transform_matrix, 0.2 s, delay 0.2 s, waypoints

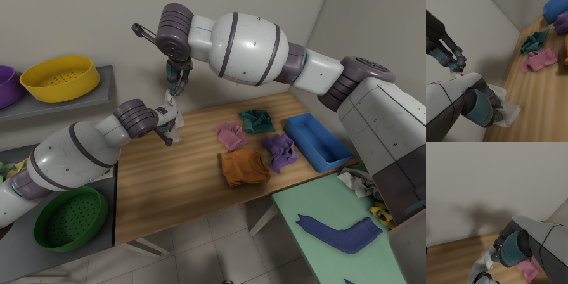R 710 69 334, 0 36 -93, 89 -43 -16, 0, tips 22 51 154, 30 68 156, 6 62 155. L 650 126 189, 27 22 -94, -85 51 -13, 0, tips 21 -47 154, 30 -64 155, 5 -61 154. Base. Head -7 51. Camera 156 -9 694, 62 -8 -78, -12 -99 0
right matrix: 0.455 0.891 0.002 0.710 0.831 -0.425 0.358 0.069 0.320 -0.161 -0.934 0.334; gripper: 0.000; thumb: 0.022 0.051 0.154; index: 0.030 0.068 0.156; middle: 0.006 0.062 0.155
left matrix: -0.450 -0.851 0.272 0.650 -0.831 0.510 0.222 0.126 -0.327 -0.126 -0.936 0.189; gripper: 0.000; thumb: 0.021 -0.047 0.154; index: 0.030 -0.064 0.155; middle: 0.005 -0.061 0.154
base: 0.000 0.000 0.000
head: -0.122 0.894

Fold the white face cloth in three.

right matrix: 0.211 0.975 0.075 0.707 0.918 -0.224 0.328 0.062 0.337 -0.001 -0.942 0.324; thumb: 0.026 0.088 0.136; index: 0.028 0.042 0.143; middle: 0.007 0.049 0.148
left matrix: -0.468 -0.854 0.228 0.644 -0.864 0.496 0.087 0.157 -0.187 -0.156 -0.970 0.219; thumb: 0.026 -0.084 0.137; index: 0.028 -0.037 0.143; middle: 0.007 -0.050 0.148
